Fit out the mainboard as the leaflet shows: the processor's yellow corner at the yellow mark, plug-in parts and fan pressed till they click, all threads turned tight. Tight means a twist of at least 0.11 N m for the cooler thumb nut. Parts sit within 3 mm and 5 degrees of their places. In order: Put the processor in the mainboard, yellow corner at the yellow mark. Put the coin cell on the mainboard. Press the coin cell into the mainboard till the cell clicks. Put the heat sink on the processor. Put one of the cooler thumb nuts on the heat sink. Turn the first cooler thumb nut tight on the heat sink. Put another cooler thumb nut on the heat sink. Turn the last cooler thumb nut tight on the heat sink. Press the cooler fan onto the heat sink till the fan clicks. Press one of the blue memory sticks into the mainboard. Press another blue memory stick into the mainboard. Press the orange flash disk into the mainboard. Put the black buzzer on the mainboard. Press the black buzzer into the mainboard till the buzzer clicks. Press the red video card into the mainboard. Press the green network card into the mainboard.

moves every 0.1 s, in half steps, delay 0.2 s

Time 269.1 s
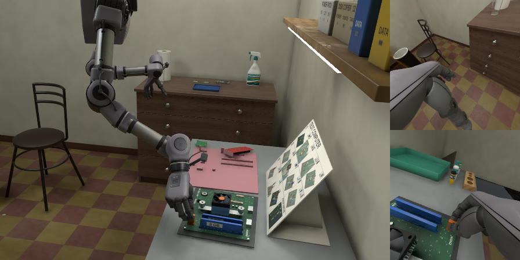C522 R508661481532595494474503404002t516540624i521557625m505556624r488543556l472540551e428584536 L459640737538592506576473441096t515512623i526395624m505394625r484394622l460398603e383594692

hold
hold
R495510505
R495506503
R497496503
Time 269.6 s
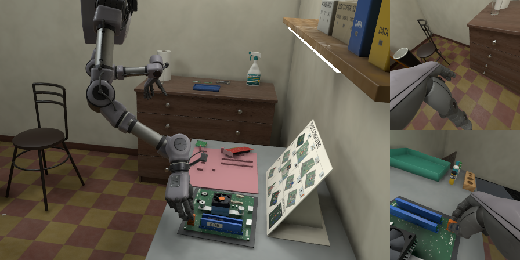C522 R508661481532595494474503404002t516539624i521557625m505556624r488543556l472540551e428584536 L459640737538592506576473441096t515512623i526395624m505394625r484394622l460398603e383594692

R500488502
R500482500
R500482498
R500490500
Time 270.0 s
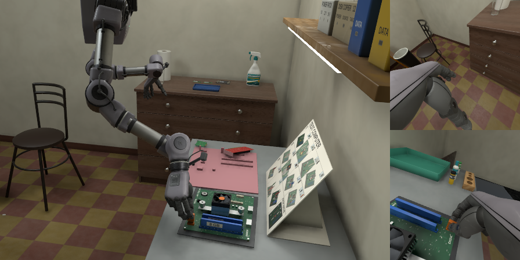C522 R508660481532595494473503404002t516539624i521557625m505556624r488543556l472540551e427583535 L459640737538592507576473441096t515512623i526395624m505394625r484394622l460398603e383594692

hold
Rt502524489
hold
hold
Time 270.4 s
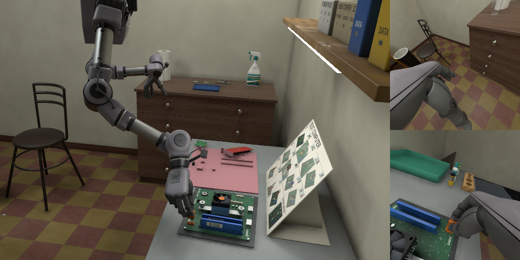C522 R508658481532595494473503404002t516539624i521557625m505556624r488543556l472540551e427582534 L459640737538592507576473441096t515512623i526395624m505394625r484394622l460398603e383594692

hold
R500504500500496500500
R500510500498494500500
R500516500498492500500
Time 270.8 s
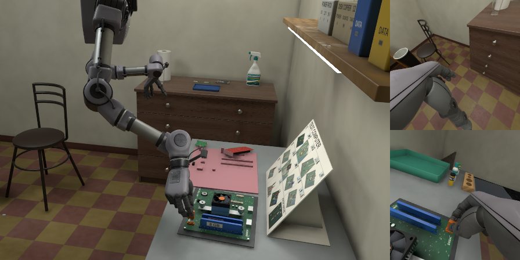C522 R508658481532595494474503404002t515539624i521557625m505556624r488543556l472540551e427582534 L459640737538592507576473441096t515512623i526395624m505394625r484394622l460398603e383594692

R501518502498492500500
R500514500
R500508500
R500506500
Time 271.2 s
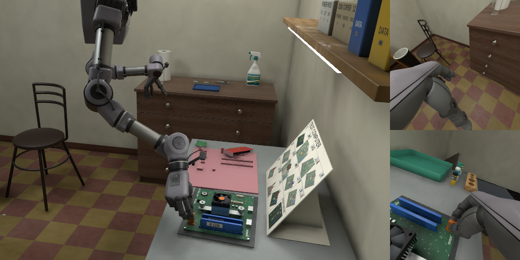C522 R508661481532595495479502402002t515539624i521557625m505556624r488543556l472540551e427584536 L459640737538592507576473441096t515512623i526395624m505394625r484394622l460398603e383594692

hold
hold
R499506504
R499506506
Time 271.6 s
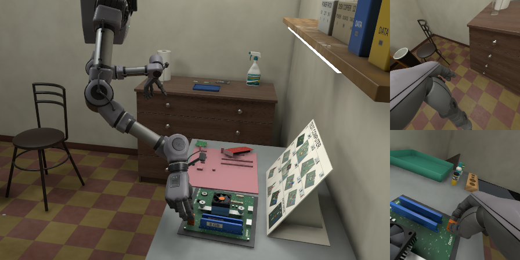C522 R508661481532594495479502402002t515539624i521557625m505556624r488543556l472540551e427584536 L459640737538592507576473441096t515512623i526395624m505394625r484394622l460398603e383594692

hold
hold
hold
R499508506t504528487i499484493m500488494
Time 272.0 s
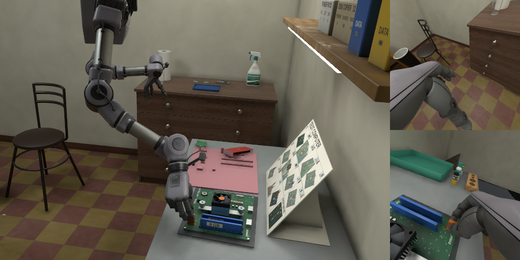C522 R508661481532594495479502402002t515539624i521557625m505556624r488543556l472540551e427584536 L459640737538592506576473441096t515512623i526395624m505394625r484394622l460398603e383594692

R499510506t504529486
R496512507m500487494
R496516507
hold
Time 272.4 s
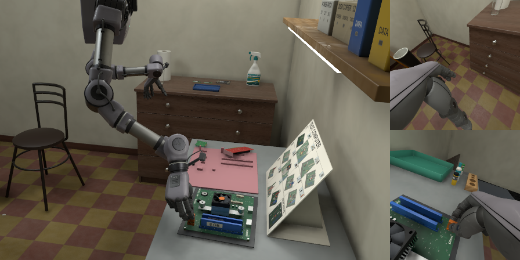C522 R508661481532594494479501402002t515540624i521557625m505556624r488543556l472540551e427584536 L459640737538592506576473441096t515512623i526395624m505394625r484394622l460398603e383594692

hold
hold
R492514508
R491514510
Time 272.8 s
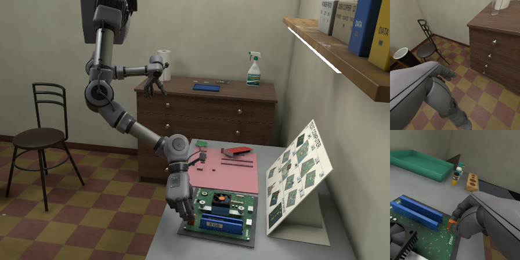C522 R509661481533594494479501402002t515540624i521557625m505556624r488543556l472540551e427584536 L459640737538592506576473441096t515512623i526395624m505394625r484394622l460398603e383594692

R491516510
R491516510
R494510509
hold
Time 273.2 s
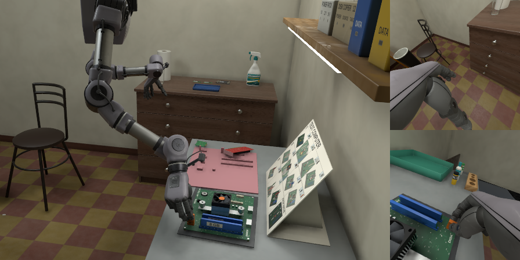C522 R508662482533594494479501402002t515540624i521556625m505557625r488543556l472540551e427584537 L459640737538592506576473441096t515512623i526395624m505394625r484394622l460398603e383594692

hold
hold
R494512507t505531485i499483493m500485492
R494514507
hold
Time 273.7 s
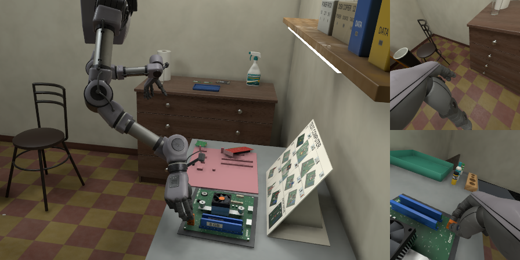C522 R508662482533594494479501402002t515540624i521556625m505557625r488543556l472540551e426584537 L459640737538592506576473441096t515512623i526395624m505394625r484394622l460398603e383594692

R494516509
hold
hold
hold
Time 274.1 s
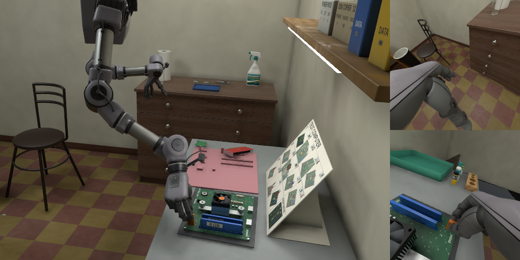C522 R508662482533594494479501402002t515540624i521557625m505557624r488543556l472540551e427585537 L459640737538592506576473441096t515512623i526395624m505394625r484394622l460398603e383594692

R491516510t505533483i498481492m500484492
R491518510t505535481i498480491m500483491
R491520510
hold
R489522510t505537479
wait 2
R492514508
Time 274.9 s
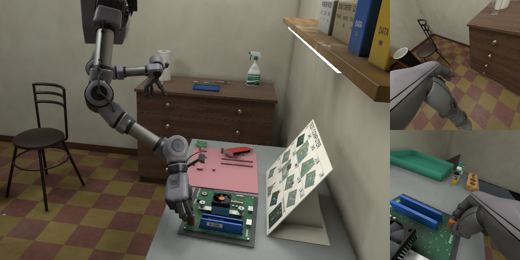C522 R508662482533594494480501402001t515540624i521557625m505556624r488543556l472540551e427585537 L459640737538592506576473441096t515512623i526395624m505394625r484394622l460398603e383594692

R495508505
R498502501
R500496500
R500496500
hold
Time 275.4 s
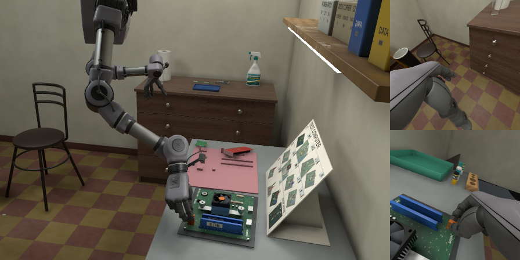C522 R508662481533594495479502402002t515540624i521557625m505557624r488543556l472540551e427584536 L459640737538592507576473441096t515512623i526395624m505394625r484394622l460398603e383594692

hold
R500496500
R500494498
hold
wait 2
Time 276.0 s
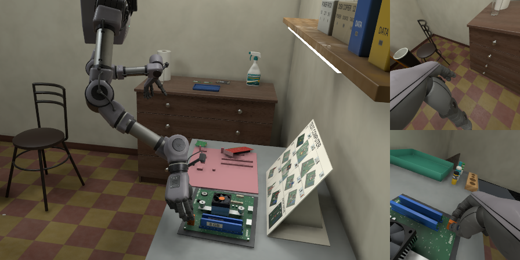C522 R508662481532595495479502402002t514540624i521557625m505557625r488543556l472540551e427584536 L459640737538592507576473441096t515512623i526395624m505394625r484394622l460398603e383594692

R500496500
R500498500
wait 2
Rt503520492i499490496m500491496
Rt500499500i500499500m500499500
Ri500501500m500501500
R500500500
Rt500501499i500501499m500501499
Rt500500499i500501500
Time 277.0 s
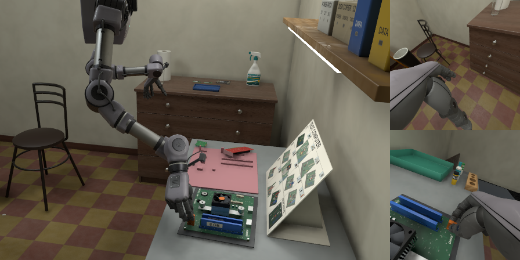C522 R508662481532595495479502402006t514537624i521558625m505558625r488543556l472540551e427584536 L459640737538592507576473441096t515512623i526395624m505394625r484394622l460398603e383594692

Rt500496500i500505500m500505500
Rt500493500r500498505l500499504
Rt501494500i500503500r500497506
Rt501497500i500500501m500501500r500497507l500499505
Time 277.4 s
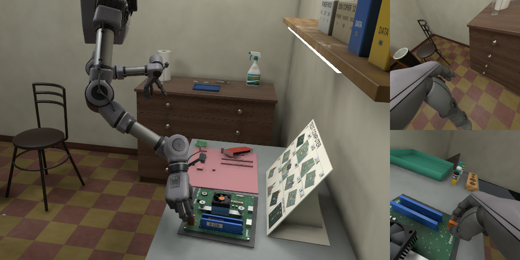C522 R508662481532594495479502402013t514534624i522562625m505562625r488542556l472540551e427584536 L459640737538592507576473441096t515512623i526395624m505394625r484394622l460398603e383594692

R500490500i500499500m500499500r500499506l500499505
R500474500
R500462500t500501500l500499503
R500458500
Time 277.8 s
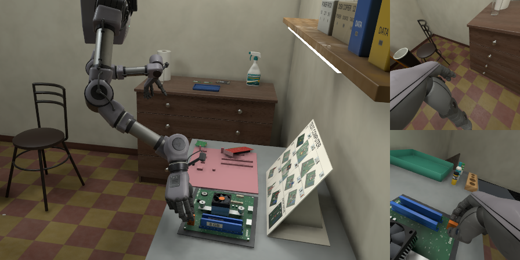C522 R508659481532594495479502402016t515531624i522562625m505562625r489540565l473538558e426583535 L459640737538592507576473441096t515512623i526395624m505394625r484394622l460398603e383594692

R500468502r500500501
R500484500
R500496500
hold
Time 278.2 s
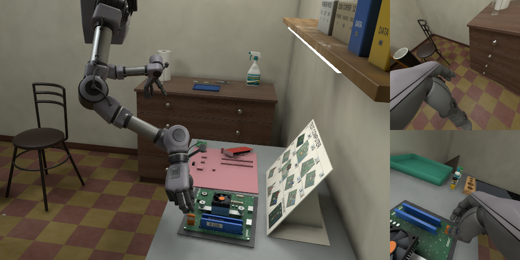C522 R508653481532595495479502402015t515532624i522562625m505562625r489540566l473537559e423579530 L459640737538592507576473441096t515512623i526395624m505394625r484394622l460398603e383594692

hold
Rt500499501i500502501
Rt499490502i501513503m500494496
Rt500474503i503528503m500482477
Rt500463499i503536499m500482461
Rt501467496i503529496m500489461
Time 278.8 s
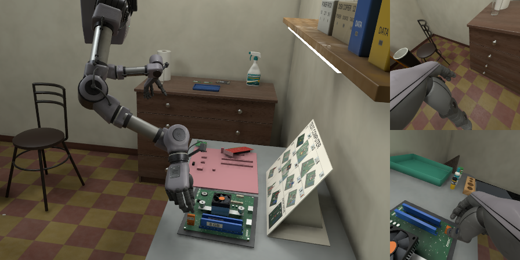C522 R508653482532595495479502402029t514521627i523576629m505554618r489540566l473537559e424579530 L459640737538592507576473441096t515512623i526395624m505394625r484394622l460398603e383594692

Rm500499473
Rm500500488
Rm500500495
Rm500500498
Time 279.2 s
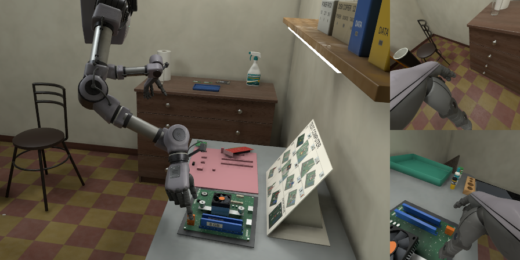C522 R508653482532595495479502402070t515489623i526604625m505543576r489540566l473537559e424579530 L459640737538592507576473441096t515512623i526395624m505394625r484394622l460398603e383594692

Rt500505502i500497501
R500500516500492500500t500511502i500493501
R500500539502482500500t500513501i499490501
R497500576503468503500t500512498i499490500
R498500605505454505500t500509494i499490497
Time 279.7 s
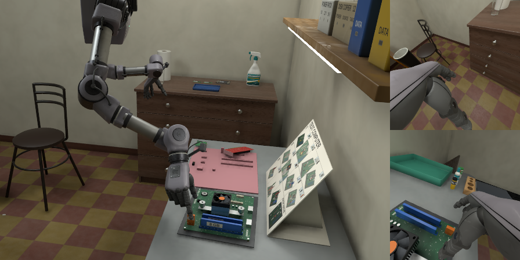C522 R509653484533594496483502402061t515496625i525599626m505543574r489540566l473538559e421579530 L459640737538592507576473441096t515512623i526395624m505394625r484394622l460398603e383594692

R499502628505444503500t500509490i499490493
R500504632506442501500t500509487i499490488
R500508632509440498500t500510489i500491487
R502512632509440496500t500510494i500491491
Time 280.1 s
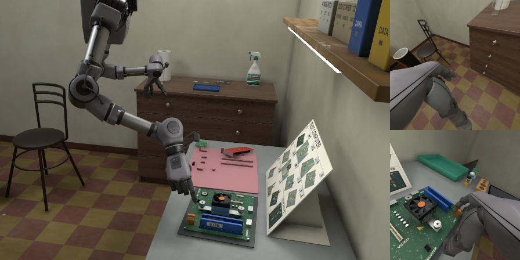C522 R508653506529595509515505401039t516510617i524585621m505543574r489540566l473538559e411580535 L459640737538592507576473441096t515512623i526395624m505394625r484394622l460398603e383594692

R502514632510440494500t500511498i499490496
R502514632510442494500t500507499i499490499
R500516632512442493500i500495499
R499520634513442489500i500495500
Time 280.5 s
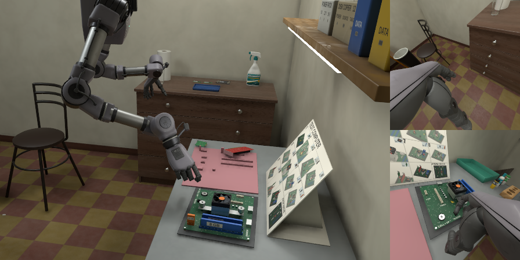C522 R508656534524594525554509417021t516522609i523572610m505543574r489540566l473538559e404586545 L459640737538592507576473441096t515512623i526395624m505394625r484394622l460398603e383594692

R500524630514444487500i500496500
R502528632514444485500t500501500
R505532613512454486500t500502500
R505536586509468490500t500504500
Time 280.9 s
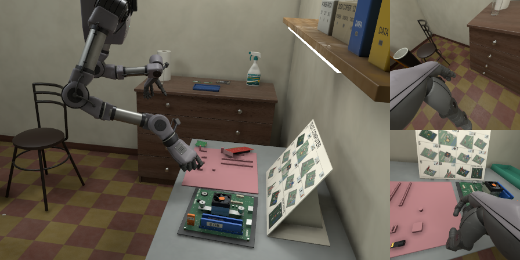C522 R508660562517590541583509446015t516525608i523566610m505543574r489540566l473537559e401591560 L459640737538592507576473441096t515512623i526395624m505394625r484394622l460398603e383594692

R504528550505482495500t500503499i500496498m500500499r500500499
R503514521t500499500i500499500m500500501r500501500
Rt500499500m500500501
Rt499501501i500502501
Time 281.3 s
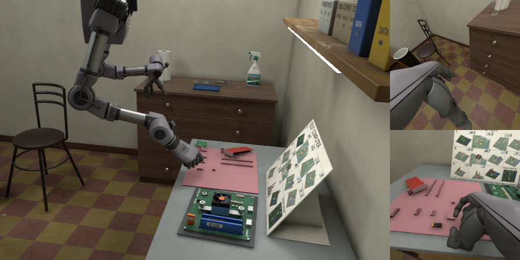C522 R509666578513587548593506464010t516528608i522563609m505543574r489540566l473537559e403595568 L459640737538592507576473441096t515512623i526395624m505394625r484394622l460398603e383594692

R500500500t500502500
R504506509m500500499
R507514520500498500500
R509522531
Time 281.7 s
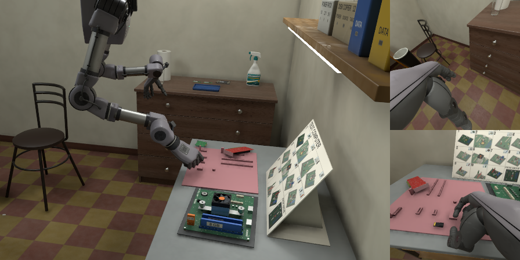C522 R509666578513586548593506464011t515528609i522564610m505543575r489541566l473537559e403595568 L459640737538592507576473441096t515512623i526395624m505394625r484394622l460398603e383594692

R510528533
R508528527r500499500
R506524518
R502516509
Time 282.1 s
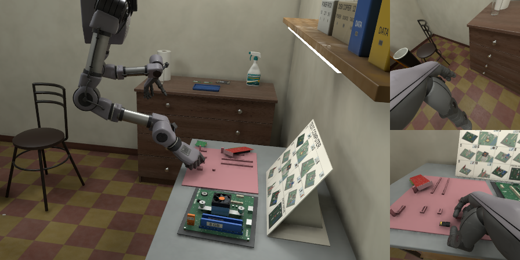C522 R511671584513586549593506465010t516529608i522564610m505543574r489541566l473537559e407597575 L459640737538592507576473441096t515512623i526395624m505394625r484394622l460398603e383594692

R501510504
R499508504
R499508504r500501500
Rm500501501
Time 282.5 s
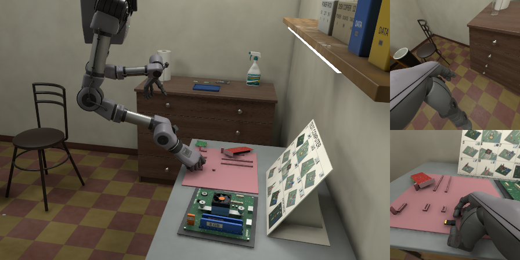C522 R512673585513587548593505464010t516529608i522564610m505543573r489540566l473537559e408598577 L459640737538592507576473441096t515512623i526395624m505394625r484394622l460398603e383594692

hold
Rm500501502
R499506504498500500500
R499506504492500498500r500500501
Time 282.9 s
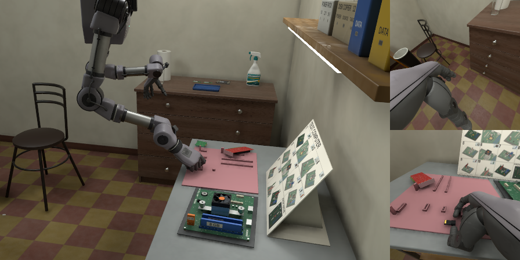C522 R512673585514587548593505464010t516529608i522564610m505543573r489540566l473537559e408598577 L459640737538592506576473441096t515512623i526395624m505394625r484394622l460398603e383594692

R499504504490500498500
R499504504491500496500
R501502504495500497500
R500502502
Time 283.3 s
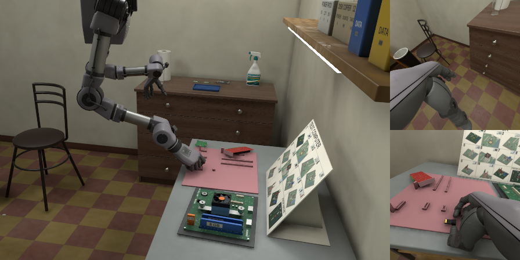C522 R512674585516589542593500464010t516529608i522564610m505544575r489540567l473537559e407598580 L459640737538592507576473441096t515512623i526395624m505394625r484394622l460398603e383594692

Rt499499501m500500499
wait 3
R500504502r500500499
Rt499498502
hold
hold
Rt500502501i500497500
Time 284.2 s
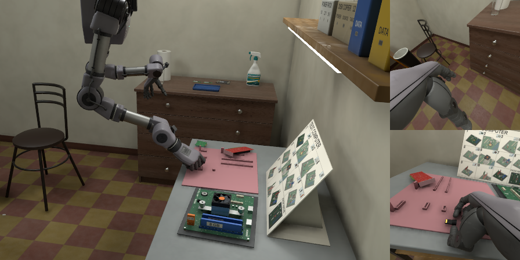C522 R512674586517590541593499464010t516529608i522564610m505544574r489540566l473537559e407598581 L459640737538592507576473441096t515512623i526395624m505394625r484394622l460398603e383594692

Rt500504500i500495500
R500506502t500504500i500495500
R500506500i499495500
Rt499502501i499495500
Rt499502501i499495500r500500501
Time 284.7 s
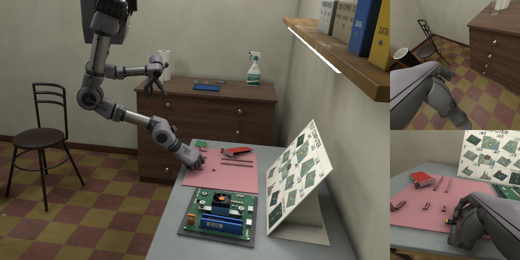C522 R512674586517590541593499464005t516532608i522559610m505544574r489540565l473537559e407598581 L459640737538592507576473441096t515512623i526395624m505394625r484394622l460398603e383594692

Rt499503501i500495500
Rt499500500i500498499
Rt500502499i500497497m500500497r500500498l500500498
Rr500500497
